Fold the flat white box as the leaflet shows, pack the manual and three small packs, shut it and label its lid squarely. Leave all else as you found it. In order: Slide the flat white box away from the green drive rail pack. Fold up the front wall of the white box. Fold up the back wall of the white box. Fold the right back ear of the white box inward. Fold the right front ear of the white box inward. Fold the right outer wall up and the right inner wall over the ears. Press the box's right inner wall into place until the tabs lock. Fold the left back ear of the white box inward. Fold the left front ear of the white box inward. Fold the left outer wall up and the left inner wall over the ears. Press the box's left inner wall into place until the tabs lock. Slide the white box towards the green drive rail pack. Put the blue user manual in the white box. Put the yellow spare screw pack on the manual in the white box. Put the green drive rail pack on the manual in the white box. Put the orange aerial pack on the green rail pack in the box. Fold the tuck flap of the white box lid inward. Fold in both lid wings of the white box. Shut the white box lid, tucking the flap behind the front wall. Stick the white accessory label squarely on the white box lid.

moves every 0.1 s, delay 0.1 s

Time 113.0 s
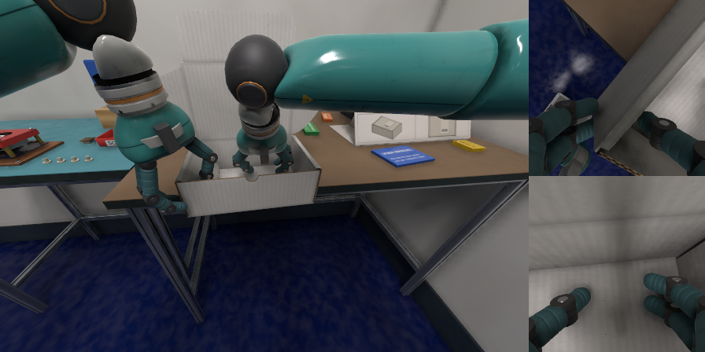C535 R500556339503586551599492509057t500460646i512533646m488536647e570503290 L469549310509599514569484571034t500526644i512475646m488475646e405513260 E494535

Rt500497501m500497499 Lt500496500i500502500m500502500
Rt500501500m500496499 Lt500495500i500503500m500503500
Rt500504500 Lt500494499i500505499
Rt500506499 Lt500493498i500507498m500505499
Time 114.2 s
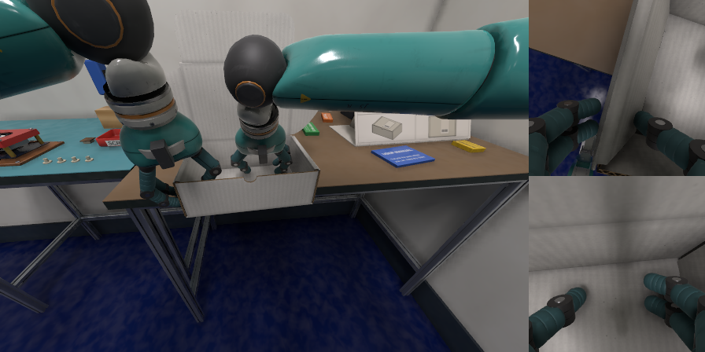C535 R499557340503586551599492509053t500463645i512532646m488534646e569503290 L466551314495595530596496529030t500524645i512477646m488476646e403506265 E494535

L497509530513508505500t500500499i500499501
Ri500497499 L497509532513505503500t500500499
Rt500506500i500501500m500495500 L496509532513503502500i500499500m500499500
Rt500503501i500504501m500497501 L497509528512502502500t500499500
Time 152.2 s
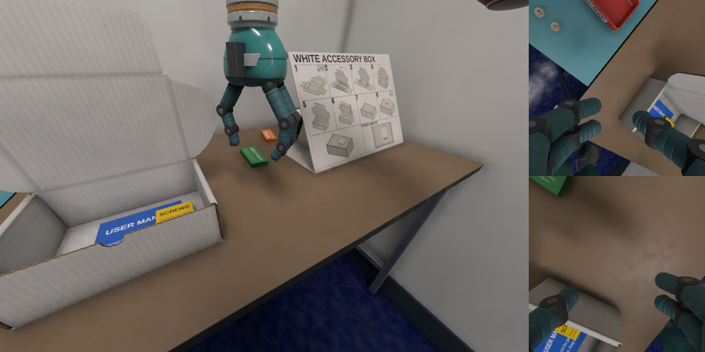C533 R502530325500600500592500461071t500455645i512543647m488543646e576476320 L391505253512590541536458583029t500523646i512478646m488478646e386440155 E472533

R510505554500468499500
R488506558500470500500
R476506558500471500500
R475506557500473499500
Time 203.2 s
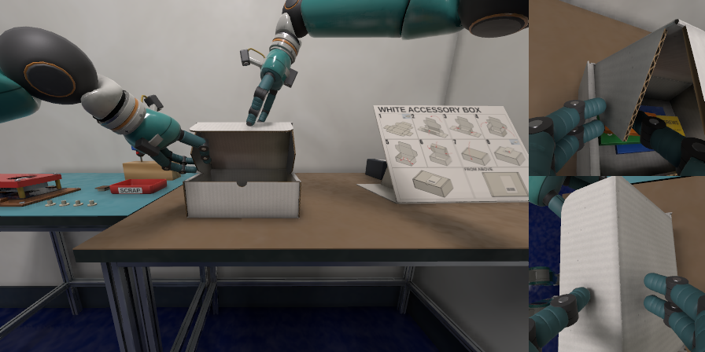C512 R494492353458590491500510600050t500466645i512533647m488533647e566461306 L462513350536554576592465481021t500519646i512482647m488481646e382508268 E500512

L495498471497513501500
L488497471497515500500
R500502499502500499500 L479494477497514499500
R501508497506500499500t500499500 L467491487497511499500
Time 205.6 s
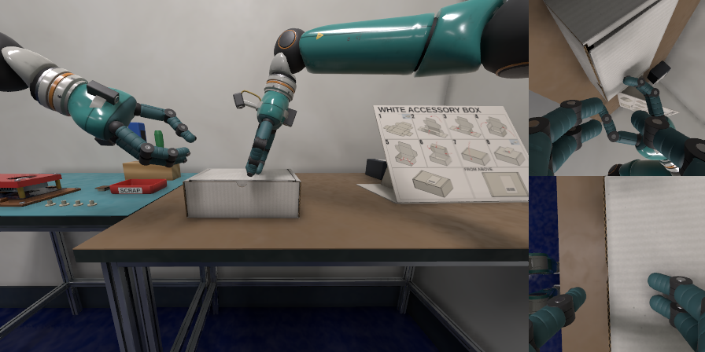C512 R494516341467594488500513599058t500462646i512537647m488537646e574473305 L462504333582546535507432573026t500522646i512479647m488479646e370496256 E500512

R500504498
Rm500496500 L500501500
hold
hold
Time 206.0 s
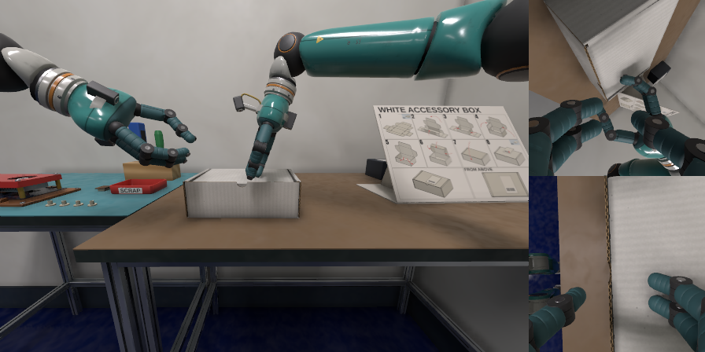C512 R495516341467594489500512599058t500462646i512537647m488537646e574473305 L462504333581546535507432573026t500522646i512479647m488479646e370496256 E500512

hold
R500494499 L506498499492499496500
R500483499 L512495498483496490500
R500472500499502501500m500500501 L517493498474494485500
R502470498499504501500t500504500i500496500m500496500 L520492498468492482500
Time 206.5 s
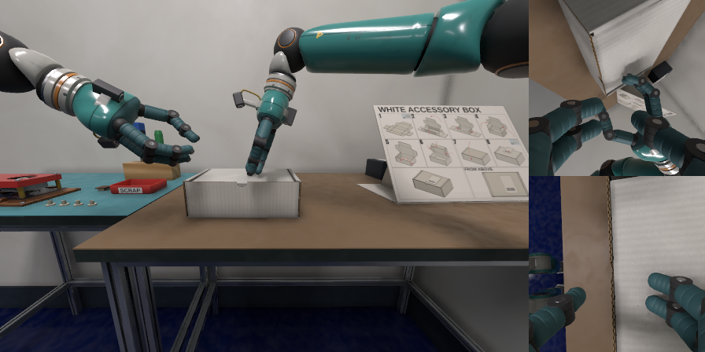C512 R495513340467594488500513599056t500462646i512537647m488534646e574471305 L465503333584544532500442581026t500522646i512479647m488479646e371496258 E500512

R508472494499512502500t500512500i500488500m500488500 L518491501465490482500
R514477490499521503500t500512500i500488500 L513492504464489483500
R518483487499528505500t500513500i500488500m500488500 L509493507464488483500
R520488485499532506500t500512500i500488500m500490500 L505494511464486484500
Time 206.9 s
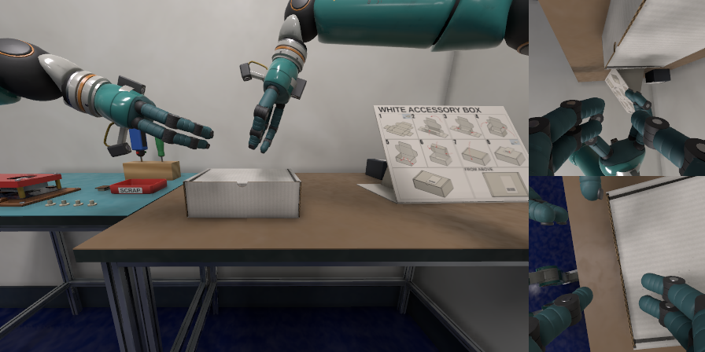C512 R498501338463593493518514597039t500471646i512528647m488526647e581466304 L473499333591535524477492597026t500522646i512479647m488479646e374497263 E500512

R521490484498533506500t500506500i500495500m500495500e541492482 L500495514464484484500
R520490484498533506500t500505500i500495500m500496500e536489481 L496495517465483485500
R519490484498533506500t500503499i500498499e533489480 L491497519465483485500
R520490483498533506500t500509497i500493498m500494498 L487499521466482485500
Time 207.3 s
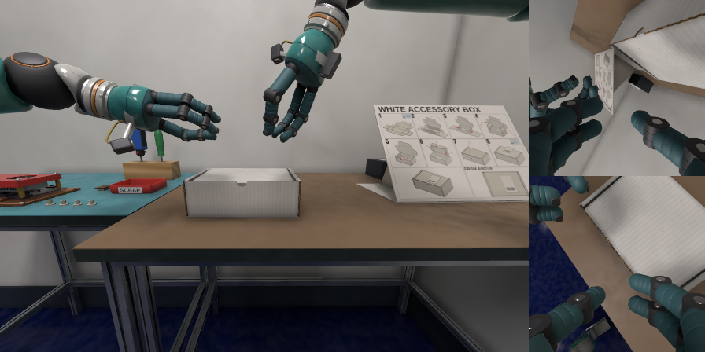C512 R506496331456589512561519577021t500481646i512520647m488518647e598462296 L473496339592526529461549578026t500522646i512479647m488479646e374495264 E500512

R520490483498534506500t500503499i500498499m500498499 L483501524466480485500
R519489484498534506500t500506498i500495499m500495499 L480501524467479485500
R519490485498533506500t500496501i500501501m500502501 L476503524468478485500
R518491485498531505500m500502501 L474504524471478485500
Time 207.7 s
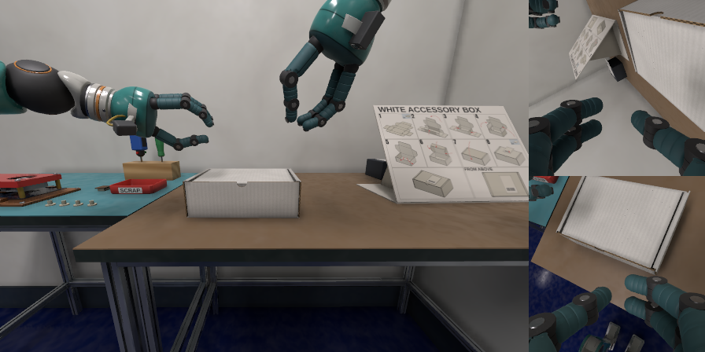C512 R515492324460586532588527538011t500487644i512515645m488514645e609457288 L466496349587524543462587530026t500522646i512479647m488479646e371488264 E500512

R514492488499526504500 L477504520477482487500
R510495492499518503500t500498501 L483503514483487491500
R505497496499510502500 L491501507491493495500
L498500502
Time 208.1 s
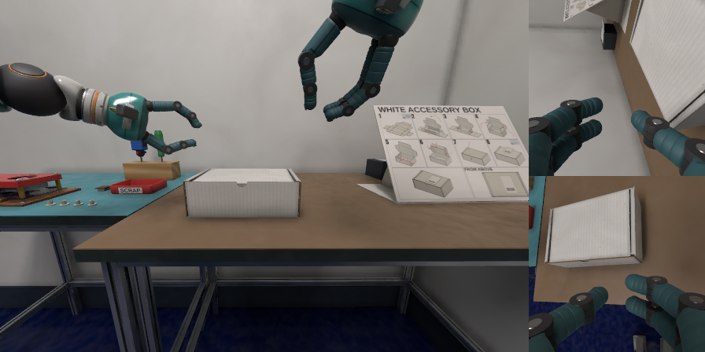C512 R522488319469584545594534502016t500483645i512516646m488516646e613453284 L456498358578526557477597487026t500522646i512479647m488479646e369479263 E500512

L500501500
hold
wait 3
R500501500
hold
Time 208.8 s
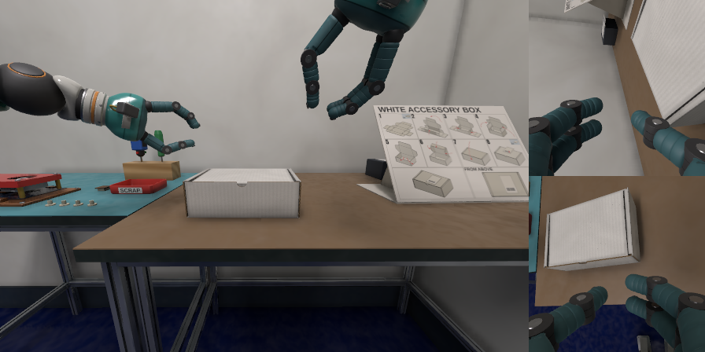C512 R522488319470584545594534499016t500483645i512516646m488516646e612453284 L456498359577526558479597485026t500522646i512479647m488479646e369479262 E500512

hold
hold
hold
Le501488503
Le500480502
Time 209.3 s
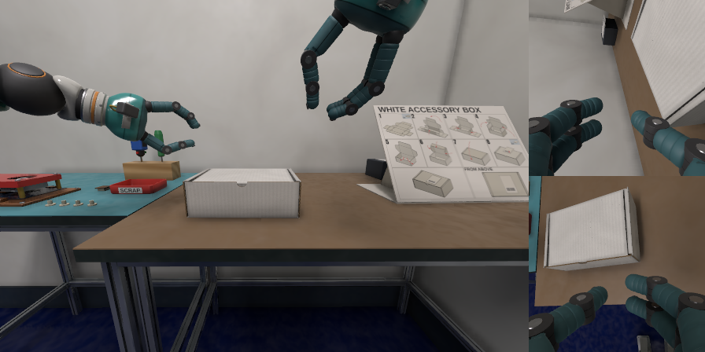C512 R522488319470584545594534499016t500483645i512516646m488516646e613453284 L456498359578526558479597485026t500522646i512479647m488479646e369477263 E500512

Le500481501
L500501500499500500500e501484502
R499500500 Le501485502
Re499498499 Le501485501
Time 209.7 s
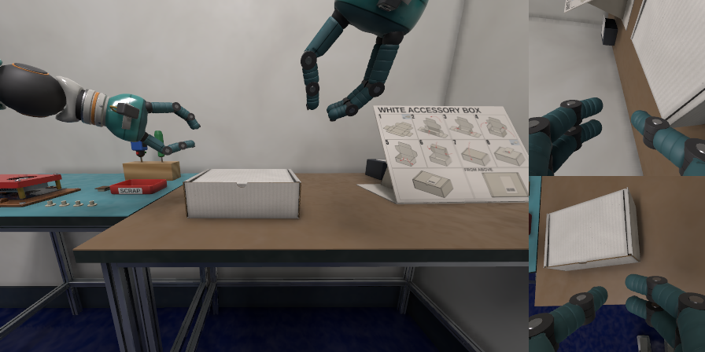C512 R522488319470584545594534499016t500483645i512516646m488516646e612453284 L456498359578526558479597484026t500522646i512479647m488479646e370469264 E500512

Le501487501
L499499500e502487502
Le502487502
hold
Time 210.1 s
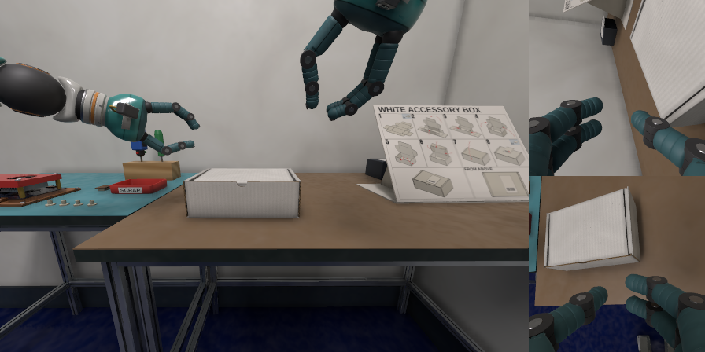C512 R522488319470584545594534499016t500483645i512516646m488516646e612453284 L456498359578526557479597485026t500522646i512479647m488479646e371464264 E500512

Le502489503
L500501500
hold
hold
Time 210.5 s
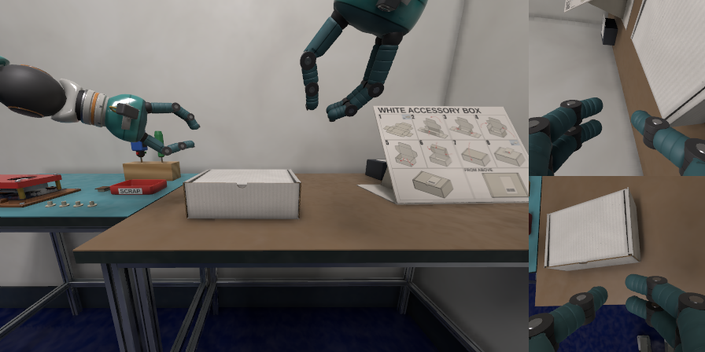C512 R522489319470584545594534499016t500483645i512516646m488516646e612453284 L456498359578526557479597485026t500522646i512479647m488479646e371461265 E500512

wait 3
L500501500
hold
Re500500501 L500500500e516456510
Le516456511
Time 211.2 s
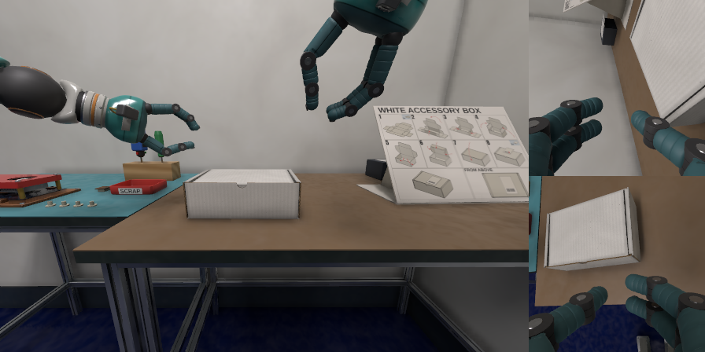C512 R522489319470584545594534499016t500483645i512516646m488516646e612453284 L456499359578526557479597484026t500522646i512479647m488479646e372459266 E500512

L496497503501498501500
hold
B502499498
B508495489
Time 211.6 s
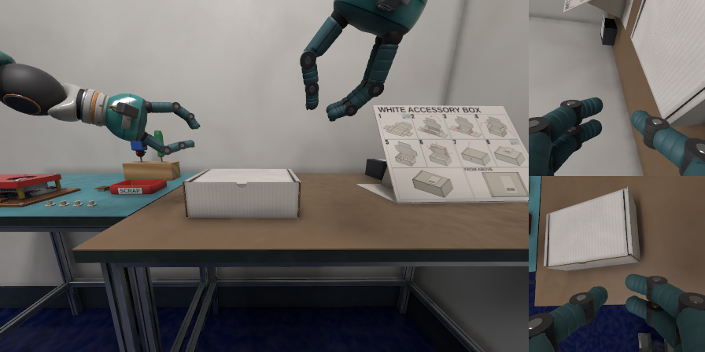C512 R522489319470584545594534499016t500483645i512516646m488516646e612453284 L456497359578526557479597485026t500522646i512479647m488479646e375450268 E500512

B519489476
B530483463
B539477451
B545472441
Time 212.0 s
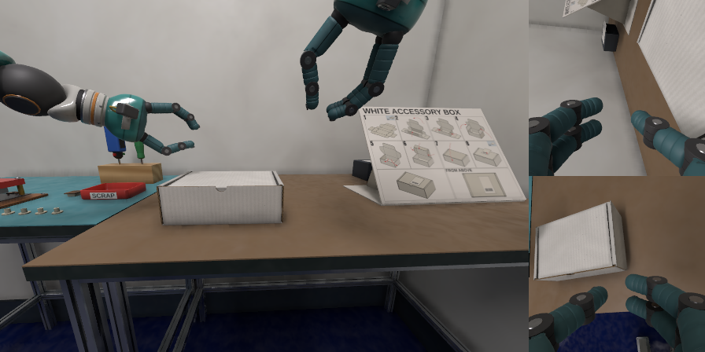C512 R522488319470584546594534499016t500483645i512516646m488516646e613453284 L456498359578526558479597485026t500522646i512479647m488479646e376450268 E500512

B550469435
B553467432
B553467431
B551468433
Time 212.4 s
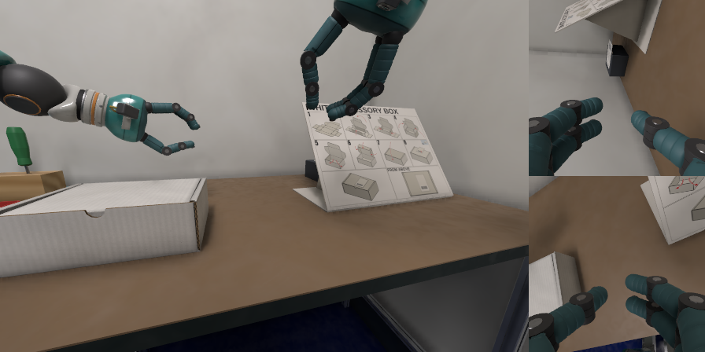C512 R522489319470584545594534499016t500483645i512516646m488516646e616453284 L456498359578526557479597485026t500522646i512479647m488479646e379450274 E500512

B546471439
B540475448
B532480459
B523487471
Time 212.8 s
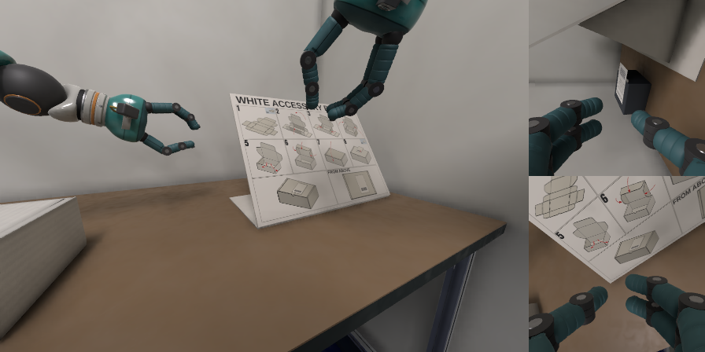C512 R522489319470584545594534499016t500483645i512516646m488516646e612453283 L456498359578526557479596484026t500522646i512479647m488479646e375450267 E500512

B512494484
hold
hold
hold
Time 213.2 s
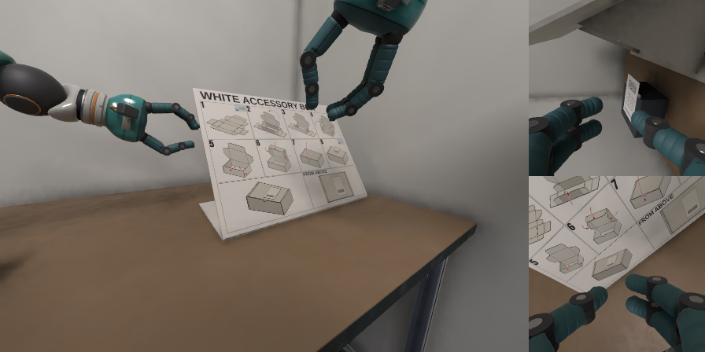C512 R522489319470584545594534499016t500483645i512516646m488516646e612453284 L456498359578526557479597485026t500522646i512479647m488479646e375450267 E500512

hold
hold
hold
hold
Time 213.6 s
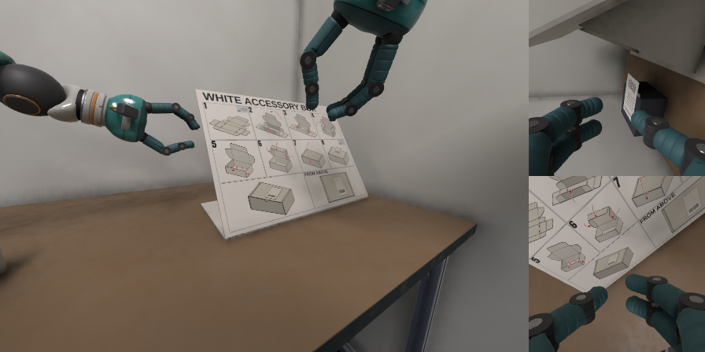C512 R522489319470584545594534499016t500483645i512516646m488516646e612453284 L456498359578526557479597485026t500522646i512479647m488479646e375450268 E500512

L504507506501501498500
L510516513503503496500
L515524520504504494500
L517528525505504492500
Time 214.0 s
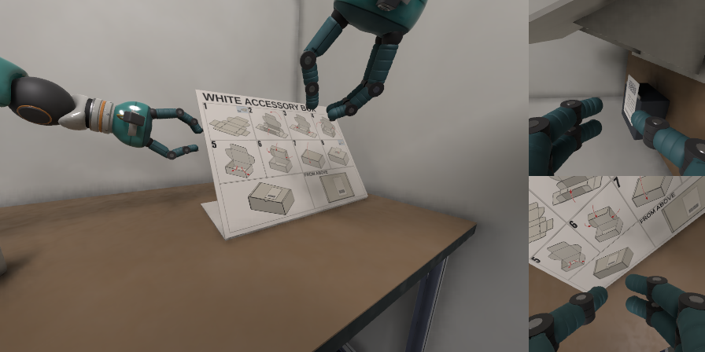C512 R522489319470584545594534499016t500483645i512516646m488516646e612453284 L458501362580523556481597487026t500522646i512479647m488479646e377454272 E500512

L518530526505505491500
L519530526505505491500
L519528525505504493500
L518524522504503494500
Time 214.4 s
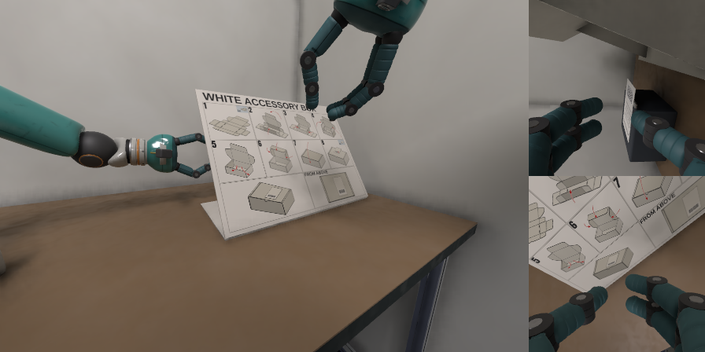C512 R522489319470584545594534499016t500483645i512516646m488516646e612453284 L467515374586507550495600496026t500522646i512479647m488479646e391474289 E500512

L517517518503502496500
L517511514502501498500e524515514
L517507512501500499500
L515505510
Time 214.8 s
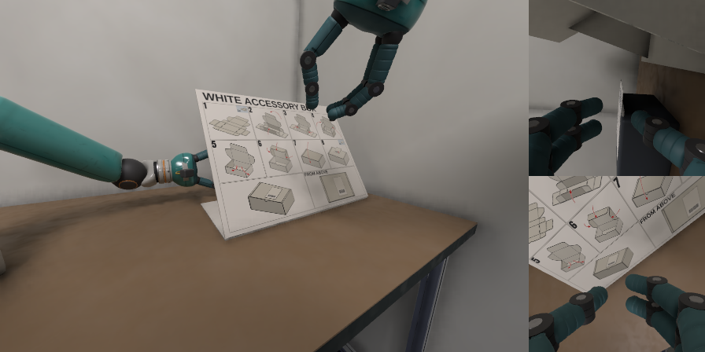C512 R522489319470584545594534499016t500483645i512516646m488516646e612453284 L474521380588500547500600500026t500522646i512479647m488479646e400481294 E500512

L509502506
hold
hold
hold
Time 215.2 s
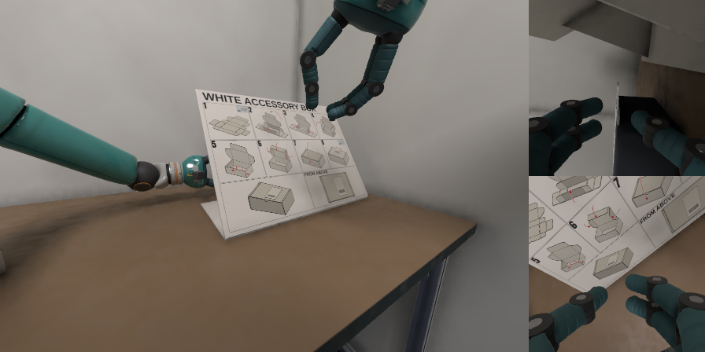C512 R522489319470584545594534499016t500483645i512516646m488516646e612453284 L478523383588500547500600500026t500522646i512479647m488479646e404483296 E500512

hold
L504501502
L508501505
L510500506
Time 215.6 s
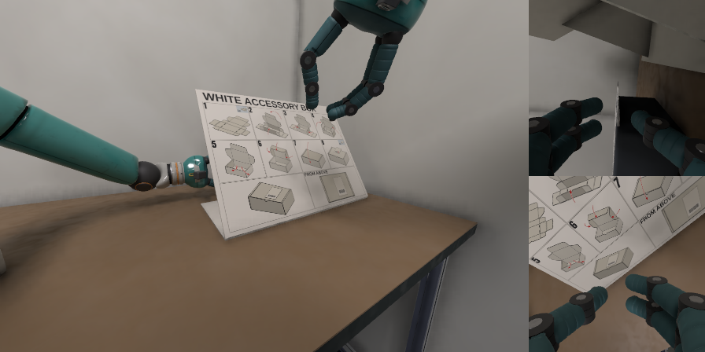C512 R522489319470584545594534499016t500483645i512516646m488516646e612453284 L479523384588500548500600500026t500522646i512479647m488479646e405483296 E500512

L509499507
L510500506
L510501506
L509500506
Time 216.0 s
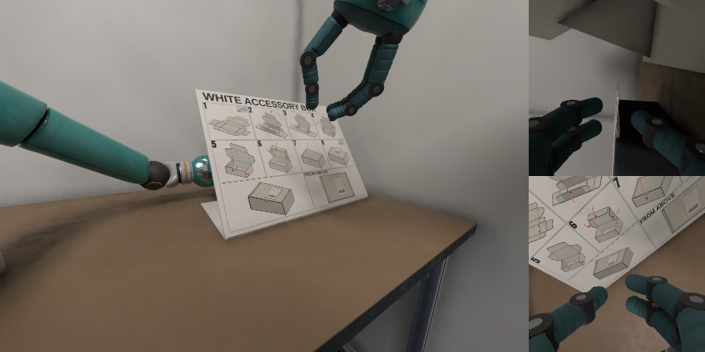C512 R522489319470584545594534499016t500483645i512516646m488516646e612453284 L484523387588500547500600500026t500522646i512479647m488479646e409485298 E500512

L508500506
L505500504499499500500
hold
hold
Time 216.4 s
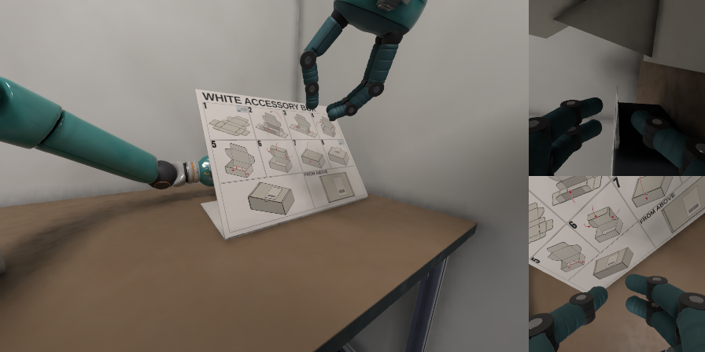C512 R522489319470584545594534499016t500483645i512516646m488516646e612453284 L487523389588500548500600499026t500522646i512479647m488479646e413486300 E500512

Lt500495500i500505500m500504500
Lt500494500i500506500m500505500
Lt500494500
Lt500494500i500506500m500505500
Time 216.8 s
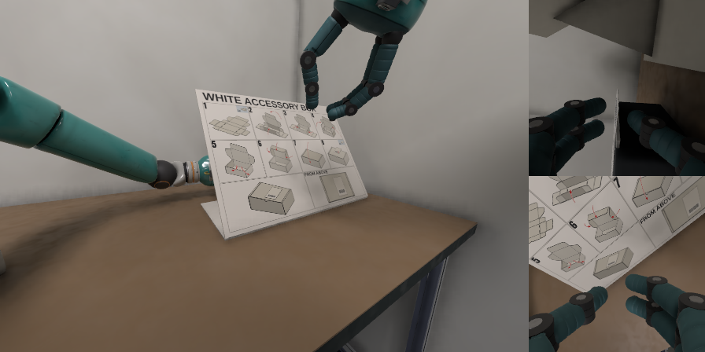C512 R522489319470584545594534499016t500483645i512516646m488516646e612453284 L486523389588500548500600499017t500517646i512484647m488482647e413485300 E500512

Lt500494500i500506500m500505500
Lt500494500i500506500m500505500
Lt500494500i500506500m500505500
Lt500494500i500506500m500505500
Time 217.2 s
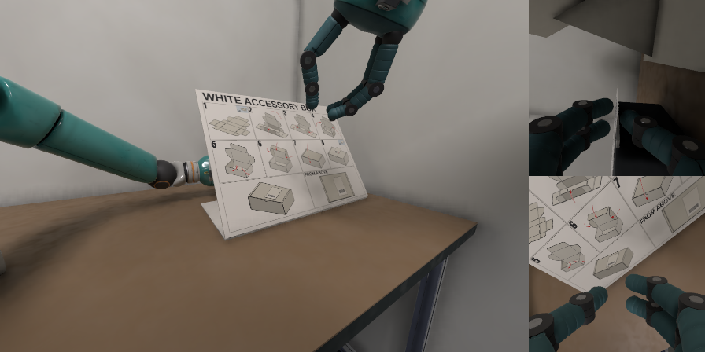C512 R522489319470584545594534499016t500483645i512516646m488516646e612453284 L486523389588500548500600499006t500511646i512489647m488487647e413485300 E500512

Lt500495500i500506500m500505500
Lm500505500
Lt500499499i500501499m500505500
Lt500495498i500505498m500502499
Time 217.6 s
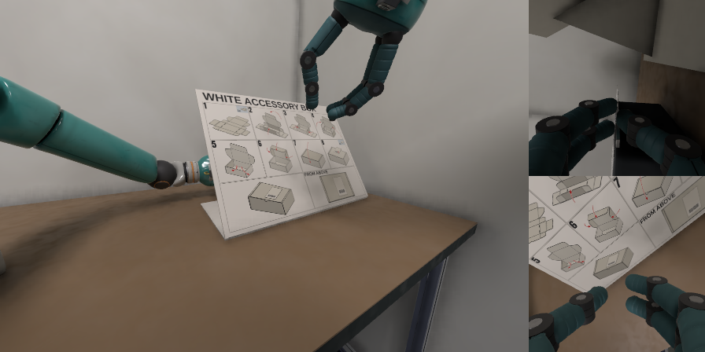C512 R522489319470584545594534499016t500483645i512516646m488516646e612453284 L486523389588500548500600499000t500507647i512493648m488492647e413485300 E500512

Lt500490495i500508496m500505497
Lt500485493i500512495m500508496
Lm500509496
Lt500486493
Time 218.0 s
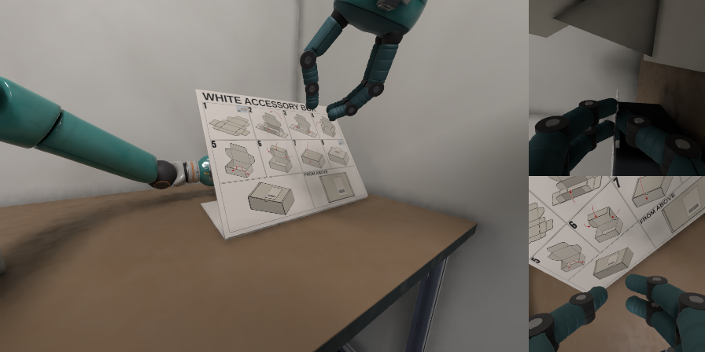C512 R522489319470584545594534499016t500483645i512516646m488516646e612453284 L486523389588500548500600499000t500506646i512494647m488492646e413485300 E500512

Lm500509496
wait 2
L500495498
L499489496
L498487494
L496487495
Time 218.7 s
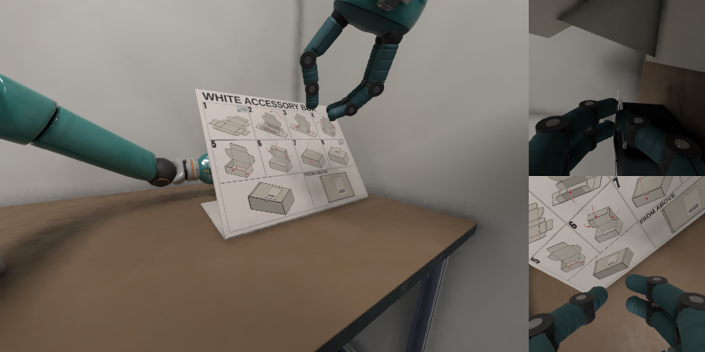C512 R522489319470584545594534499016t500483645i512516646m488516646e612453284 L486521388588500548500600499000t500506646i512494647m488492646e411484299 E500512

L493483494
L488480492e483480494
L483478489
L479478486500500500500
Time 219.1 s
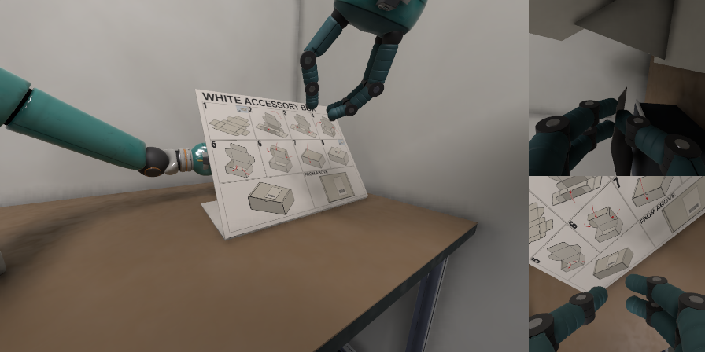C512 R522489319470584545594534499016t500483645i512516646m488516646e612453284 L482512384588500548500600499000t500506646i512494647m488492646e402475296 E500512

L473481479500498500500
L467483472500496500500
L462484467500496500500
L459484465500496500500
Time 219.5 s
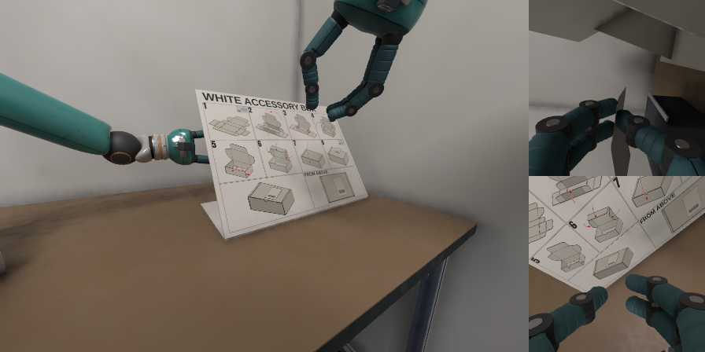C512 R522489319470584545594534499016t500483645i512516646m488516646e612453284 L471505376586500552500600499000t500506646i512494647m488492646e390469288 E500512

L459484465500496500500e466481460
L461485466500496500500e470481458
L469487473500496500500e479486465
L479491481e487489475
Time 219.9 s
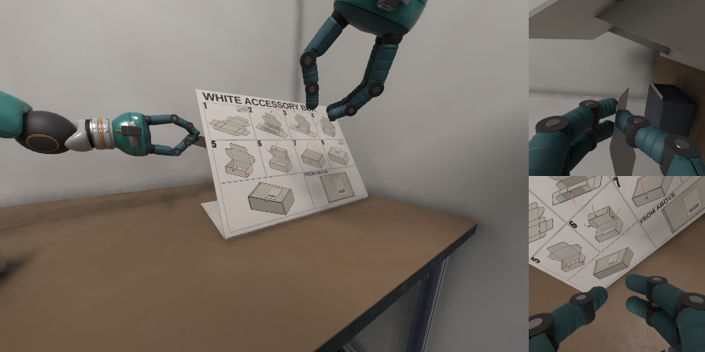C512 R522489319470584545594534499016t500483645i512516646m488516646e612453284 L453498361582501558500600499000t500506646i512494647m488492646e374461270 E500512

L489495491
L497499498500500500500
hold
L500501500
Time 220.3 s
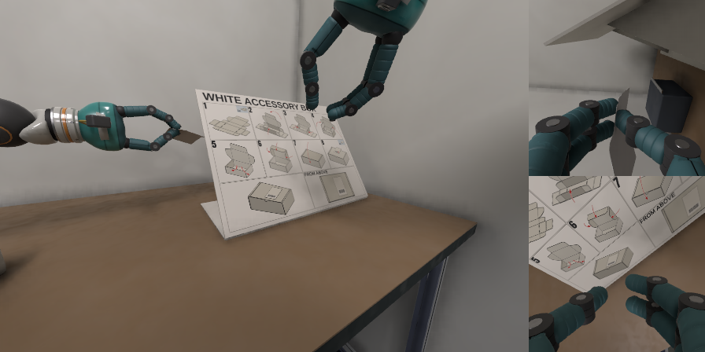C512 R522489319470584545594534499016t500483645i512516646m488516646e612453284 L447495356580501559500600499000t500506646i512494647m488492646e370458263 E500512

hold
hold
B497501504
B490504515
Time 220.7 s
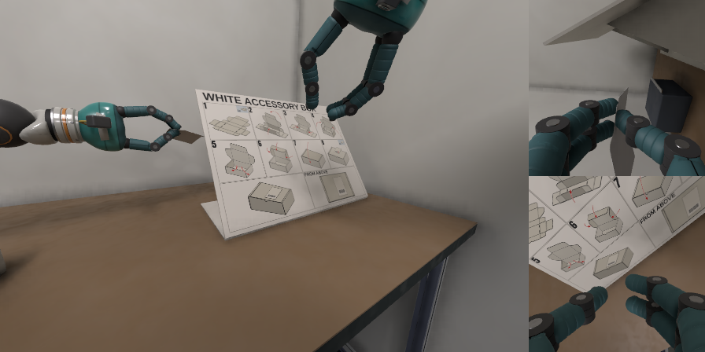C512 R522489319470584545594534499016t500483645i512516646m488516646e612453284 L447495356580501559500600499000t500506646i512494647m488492646e370458263 E500512

B481508530
B471511545
B463514557
B458515565
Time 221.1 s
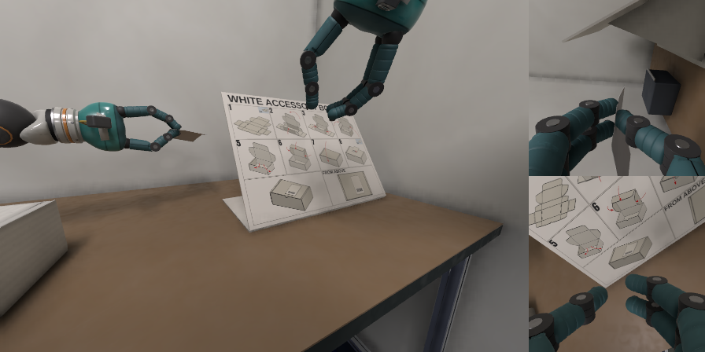C512 R522489319470584545594534499016t500483645i512516646m488516646e609453284 L447496356580501559500600499000t500506646i512494647m488492646e368458257 E500512

B456516568
B457516568
B460515563
B465512554
